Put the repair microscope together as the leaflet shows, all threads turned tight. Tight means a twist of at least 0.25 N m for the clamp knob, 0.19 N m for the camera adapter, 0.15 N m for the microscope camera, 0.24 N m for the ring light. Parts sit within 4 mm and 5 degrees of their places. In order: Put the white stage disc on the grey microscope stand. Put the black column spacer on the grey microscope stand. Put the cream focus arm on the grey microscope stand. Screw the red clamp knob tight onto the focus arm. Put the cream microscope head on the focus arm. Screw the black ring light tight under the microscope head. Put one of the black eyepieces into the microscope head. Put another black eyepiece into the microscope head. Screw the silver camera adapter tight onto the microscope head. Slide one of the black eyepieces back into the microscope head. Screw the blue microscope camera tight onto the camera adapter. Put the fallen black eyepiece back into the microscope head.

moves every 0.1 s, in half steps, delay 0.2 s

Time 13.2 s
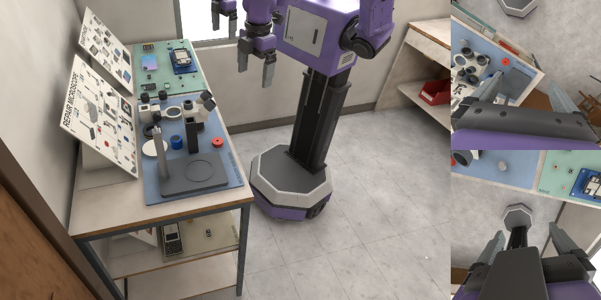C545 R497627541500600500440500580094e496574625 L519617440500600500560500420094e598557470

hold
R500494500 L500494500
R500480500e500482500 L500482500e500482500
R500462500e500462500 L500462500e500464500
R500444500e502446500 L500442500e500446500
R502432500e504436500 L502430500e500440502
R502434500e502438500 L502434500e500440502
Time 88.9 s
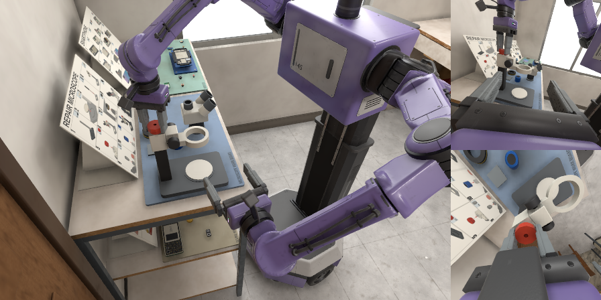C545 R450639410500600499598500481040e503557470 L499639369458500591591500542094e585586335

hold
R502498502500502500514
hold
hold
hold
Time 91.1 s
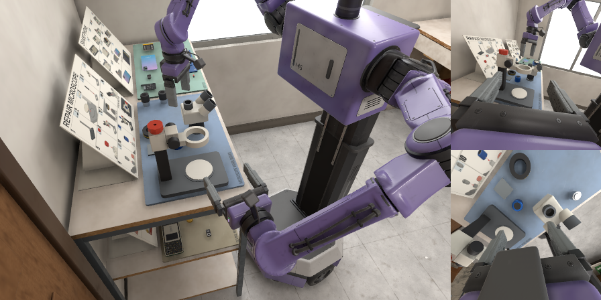C545 R462647462500600500515500599088e498545522 L499639369458500591591500542094e586586335

R518556557502444500500e486536553
R508538529
R503522510
hold
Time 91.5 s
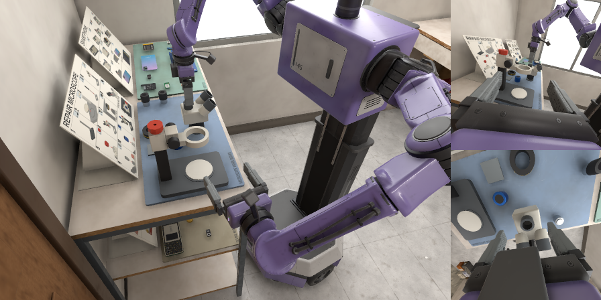C545 R466656474500600500476500597088e496552534 L499639370458500591591500542094e586586335

hold
hold
hold
hold
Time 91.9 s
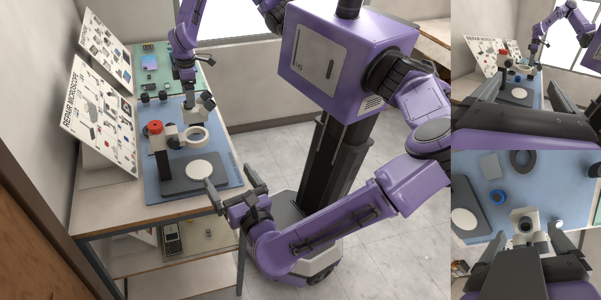C545 R466657474500600500475500597088e496552534 L499639369458500591591500542094e586586335

hold
R502522500
R502546500
R502568502500500498500
R500572500e466528474
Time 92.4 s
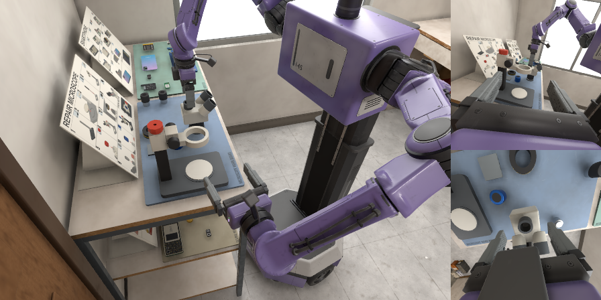C545 R466660474500600500475500597088e495553533 L499639369458500591591500542094e586586335

R500564500e469528478
R500550500
R502532500
hold
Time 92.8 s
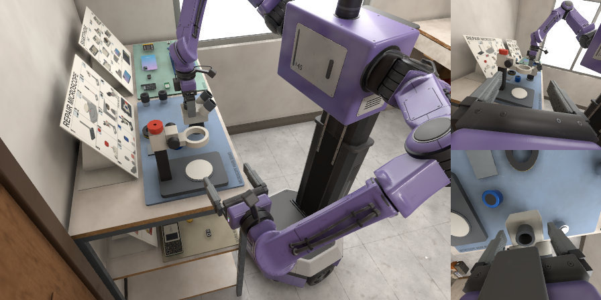C545 R466670474501600500475500597088e490557529 L499639369458500591591500542094e586586335

hold
hold
hold
R500500500500500500460
R500500500500500500460
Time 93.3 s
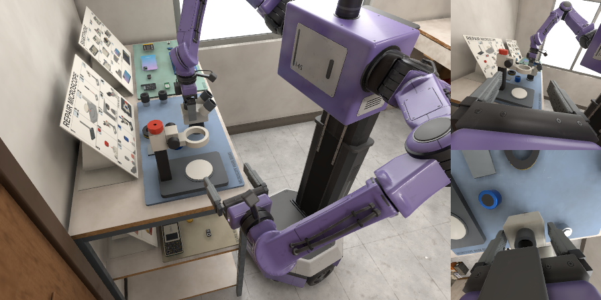C545 R466672474500600500475500597088e489557528 L499639369458500591591500542094e586586335

R500500500500500500460
R500500502500500500490
R500500502500500500490
R500500502500500500490
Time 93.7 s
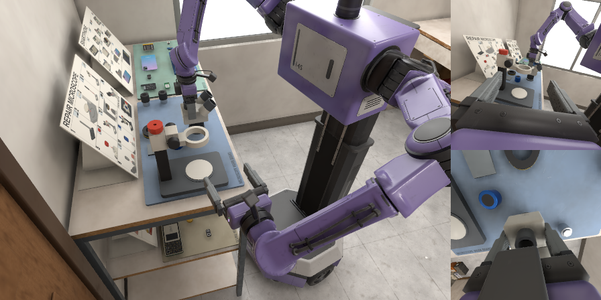C545 R466672474500600500475500597072e489557528 L499639369458500591591500542094e586586335

R500484502
R500458500
R501424490
R504396476e537464521
R507378452e538460507
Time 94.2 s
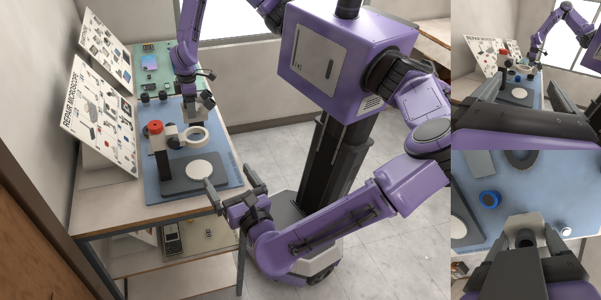C545 R466669474501600500475500597072e491556530 L498639369458500591591500542094e586586335

R509362428e535458488
R508356408e534454468
R511352398e531454454
R513356391
